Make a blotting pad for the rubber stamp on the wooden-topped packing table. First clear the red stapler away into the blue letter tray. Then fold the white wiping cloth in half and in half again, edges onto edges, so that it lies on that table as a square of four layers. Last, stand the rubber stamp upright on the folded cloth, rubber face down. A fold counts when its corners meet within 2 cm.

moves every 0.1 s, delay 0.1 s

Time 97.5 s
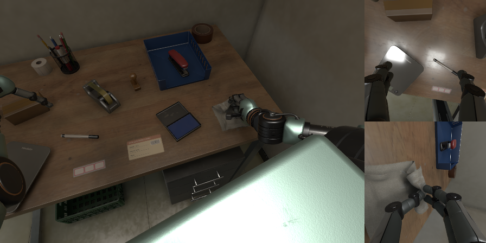C557 R552646366480553582488415552000t500491646i512504646m488503648e625580281 L379621338500600500588500547126t500575645i512426647m488426647e414588271

R504510484504500501500
R503508485503500500500
R502506488502500500500
R502503492
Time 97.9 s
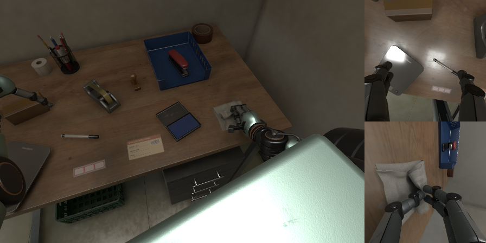C557 R554650359479548585489412547000t500491646i512504646m488503648e624587268 L379621338500600500588500547126t500575645i512426647m488426647e414587271

hold
hold
hold
hold
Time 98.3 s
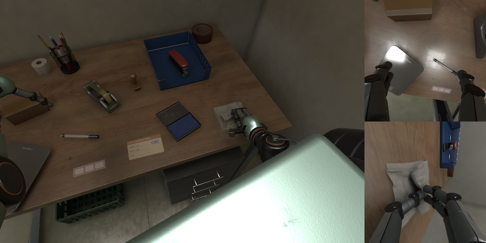C557 R554651357479547586489412546000t500491646i512504646m488503648e623587265 L379621338500600500588500547126t500575645i512426647m488426647e414587271

hold
R499498499
hold
hold
hold
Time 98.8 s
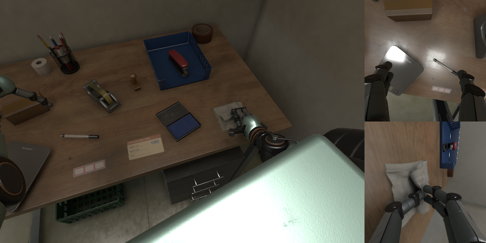C557 R554651357479547586489412546000t500491646i512504646m488503648e623588265 L379621338500600500588500547126t500575645i512426647m488426647e414588271

R500498499t500507496i500498498m500494496
R500497499t500495499i500509500m500508499
R500496499t500481500i500518501m500519500
Rt500478501i500524501m500524500
R501497499t500483500i500520500m500519500
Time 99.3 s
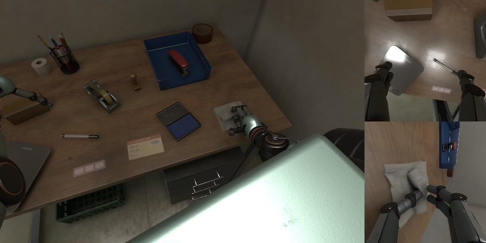C557 R554650358479547586489412546017t500480645i512515647m488514647e624587266 L379621338500600500588500547126t500575645i512426647m488426647e414588271

R501496499i500512500m500513500
R500496499
R499496499m500503500
hold
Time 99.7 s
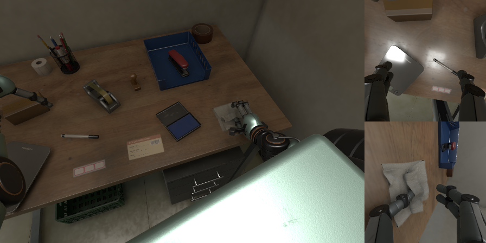C557 R554650358479547586489412546045t500469645i512530647m488530647e625585268 L379621338500600500588500547126t500575645i512426647m488426647e414587271

R500497498
R501497498
R500496499
R500497499
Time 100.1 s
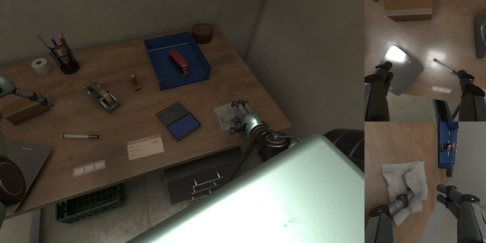C557 R554649358479547586489412546045t500468645i512531647m488531647e625584269 L379621338500600500588500547126t500575645i512426647m488426647e414588271

R500497499
hold
hold
hold
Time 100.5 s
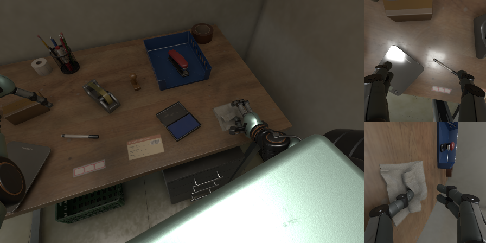C557 R554648358479547586489412546045t500468645i512531647m488531647e626583271 L379621338500600500588500547126t500575645i512426647m488426647e414587271

R501493496499500499500
R501488494497501498500
R499488498493503494500
R499492503489505490500
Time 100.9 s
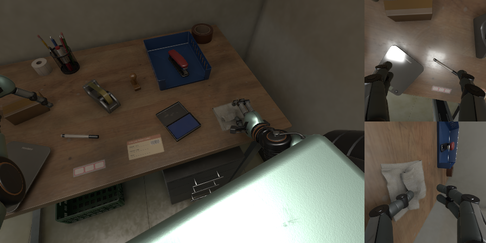C557 R554646356481551584487414549045t500468645i512531647m488531647e627577277 L379621338500600500588500547126t500575645i512426647m488426647e414588271

R499493506485506487500
R500494506482506486500
R499496505479505488500
R500498505477503490500
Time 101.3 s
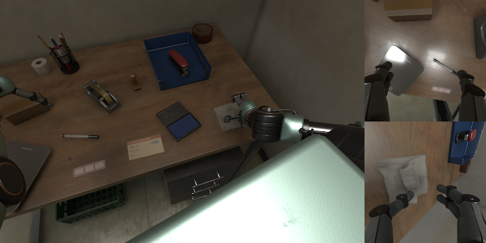C557 R554644359499570571478430568045t500468645i512531647m488531647e625578284 L379621338500600500588500547126t500575645i512426647m488426647e414588271

R501500504476502494500
R503501504476501497500
R503501503476501499500
R504501502475501500500
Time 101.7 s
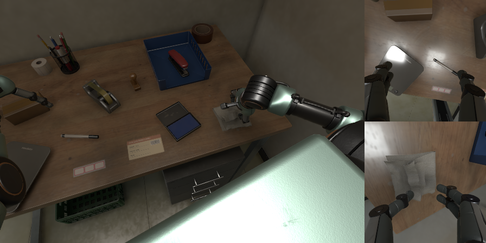C557 R555645361507590543475459588045t500468645i512531647m488531647e618588290 L379621338500600500588500547126t500575645i512426647m488426647e414588271

R504502501475501502500
R504503502476501502500
R504503502477500502500
R503502501479500502500
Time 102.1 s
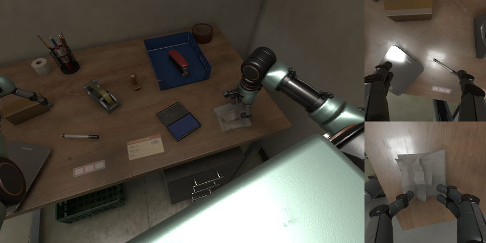C557 R557646362505599509477492597045t500468645i512531647m488531647e609596297 L379621338500600500588500547126t500575645i512426647m488426647e414588271

R502501501485501501500
R501500500491501500500
R501500499496500500500
R501499498498500500500
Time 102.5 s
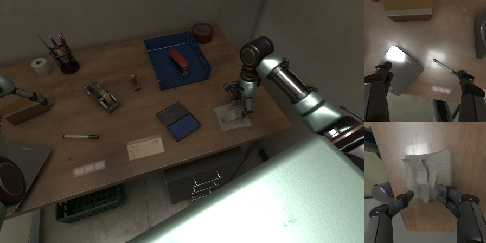C557 R557647362503599489477512597045t500468645i512531647m488531647e600602302 L379621338500600500588500547126t500575645i512426647m488426647e415588270

hold
hold
hold
R501500499500505500500t500492501i500507500m500507500
R501502498500511500500
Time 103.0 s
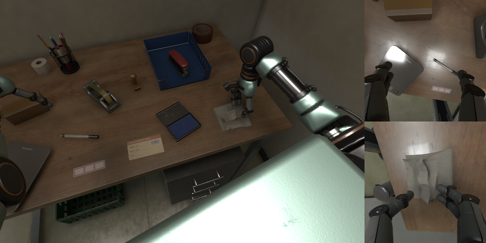C557 R557647362503599488477513596045t500468645i512531647m488531647e599603303 L379621338500600500588500547126t500575645i512426647m488426647e415588270

R502504497500518500500t500494500
R503505497499523500500
R503505497499522500500
R501507497499517500500
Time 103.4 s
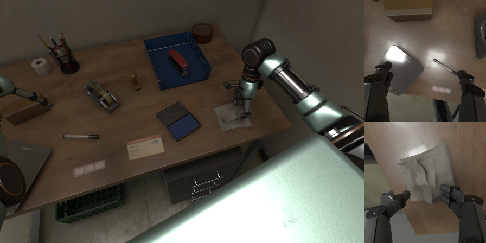C557 R558649361500599487500513599059t500461646i512537647m488537647e601601302 L379621338500600500588500547126t500575645i512426647m488426647e415588271

R499509498500511500500
R498510498500507500500
R499506495
R499502492500501500500
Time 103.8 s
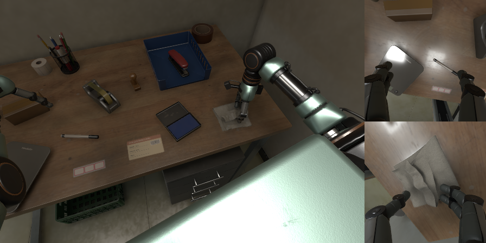C557 R558653361497599486519514597060t500461645i512537647m488537647e601602301 L379621338500600500588500547126t500575645i512426647m488426647e414588271

R499498490499500500500
R498498489498501500500
R496497488499502501500
R494497489499502501500
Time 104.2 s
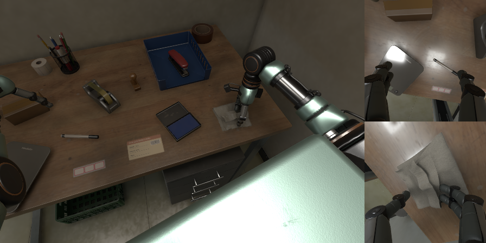C557 R558654358497599484520516597060t500461645i512537647m488537647e602602300 L379621338500600500588500547126t500575645i512426647m488426647e414588271

R493497488499503500500
R491496489498504500500
R490496489498504500500
R488496490499503501500
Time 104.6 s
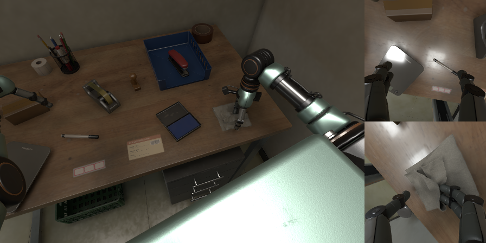C557 R555653353496598483524518595060t500461645i512537647m488537647e603602298 L379621338500600500588500547126t500575645i512426647m488426647e414588271

R488496489499502501500
R489496487
R490496486499501500500
R491496484
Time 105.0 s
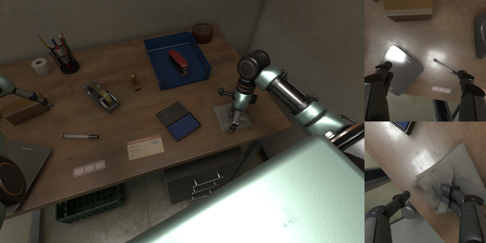C557 R550652349494598481527520594060t500461645i512537647m488537647e601604297 L379621338500600500588500547126t500575645i512426647m488426647e415588271

R493497482499500500500
R496497480499499500500
R500496480500497500500
R504493482501494500500
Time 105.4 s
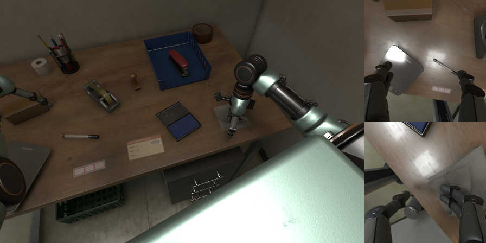C557 R547651342494598480527521594060t500461645i512537647m488537647e602605294 L379621338500600500588500547126t500575645i512426647m488426647e415588271

R509487492503487500500
R511482504506480500500
R512481517508479500500
R510484525508481500500
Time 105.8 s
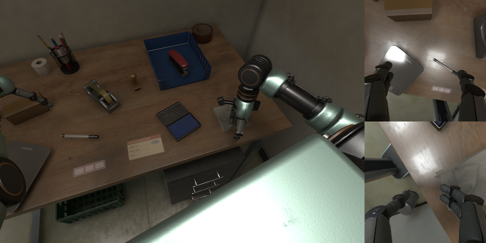C557 R550646339498599484510516598060t500461645i512537647m488537647e610597295 L379621338500600500588500547126t500575645i512426647m488426647e414588271

R508487530508483501500
R507489530507485501500
R506491524506489500500
R504494517505492500500
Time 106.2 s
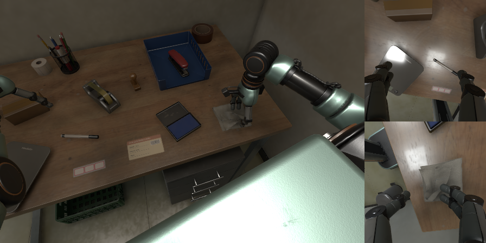C557 R554641352500600495484505599060t500461645i512537647m488537647e611591300 L379621338500600500588500547126t500575645i512426647m488426647e414588271

R502496509503496500500
R501497503502498500500
R500498500
hold
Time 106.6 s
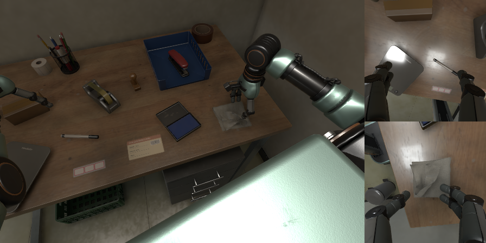C557 R555639357500600500477500597060t500461645i512537647m488537647e611591301 L379621338500600500588500547126t500575645i512426647m488426647e414588271

hold
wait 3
R501499497
hold
hold
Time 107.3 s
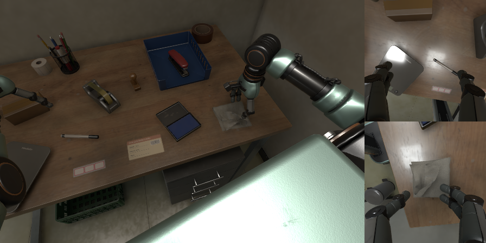C557 R555639357500600500477500597060t500461645i512537647m488537647e611591301 L379621338500600500588500547126t500575645i512426647m488426647e415588271

hold
R494500495502497498500
R486502491504495495500
R476505486508492493500
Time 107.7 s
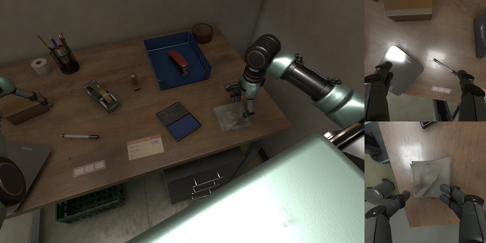C557 R554640357501600501475499597060t500461645i512537647m488537647e610592301 L379621338500600500588500547126t500575645i512426647m488426647e414588271

R471506483511490493500
R474507484512490493500
R481508487513491492500
R483508489513492491500
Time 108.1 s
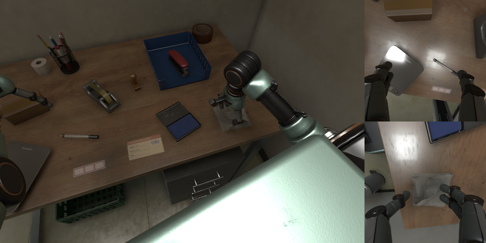C557 R544642352509598515462489592060t500461645i512537647m488537647e592614291 L379621338500600500588500547126t500575645i512426647m488426647e415588271

R483507490510493489500
R484509491503494486500
R484511492497495483500
R486510493497495486500
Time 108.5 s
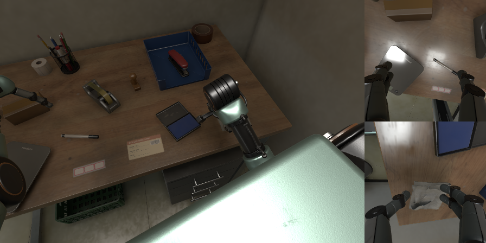C557 R538646348519594529452483586060t500461645i512537647m488537647e564629273 L379621338500600500588500547126t500575645i512426647m488426647e414588271

R489508494500496490500
R495505496502497494500
hold
R501500499
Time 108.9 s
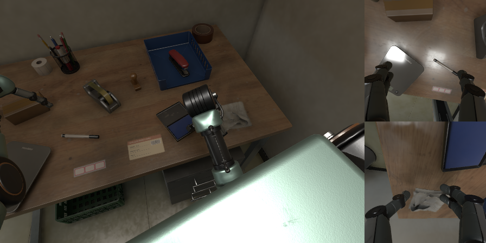C557 R533650346534590528444495583060t500461645i512537647m488537647e544629263 L379621338500600500588500547126t500575645i512426647m488426647e415588271

hold
hold
hold
hold
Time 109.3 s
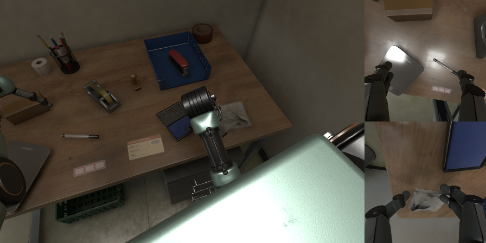C557 R533650346534589529444495583060t500461645i512537647m488537647e543629262 L379621338500600500588500547126t500575645i512426647m488426647e415588271

hold
hold
R501499500
hold
hold
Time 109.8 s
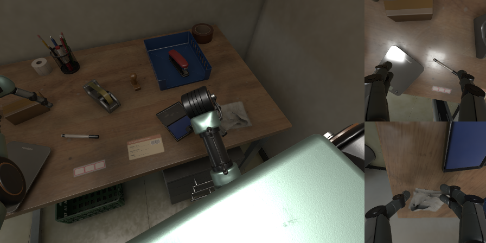C557 R533650346534589529444495583060t500461645i512537647m488537647e543629262 L379621338500600500588500547126t500575645i512426647m488426647e415588271

hold
R503497500502503503500
R506495502504507507500
R511491504507513512500
R514488506509517517500
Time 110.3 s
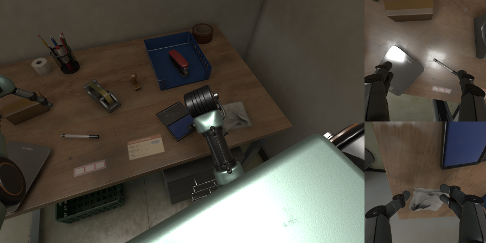C557 R534649346532590530448490585060t500461645i512537647m488537647e547630264 L379621338500600500588500547126t500575645i512426647m488426647e415588271

R516487507510520520500
R516487508509521521500
R515490507504521519500
R514493506500520518500
